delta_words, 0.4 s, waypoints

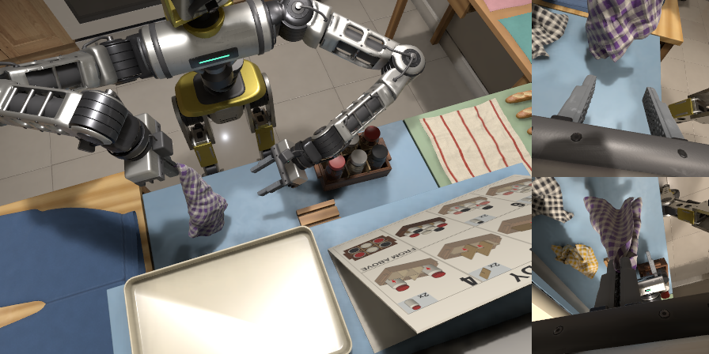R -210 611 278, 19 98 6, -18 -2 98, 3. L -50 840 346, -80 55 -24, -28 0 96, 58. Base. Camera 1849, -4 92 39, 100 4 0

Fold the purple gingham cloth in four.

R left 4 up 2 near 1 tipaway 2 cw 12 tipleft 1 open 2 L right 1 up 1 near 3 tipnear 1 tipleft 2 open 6 B499500500
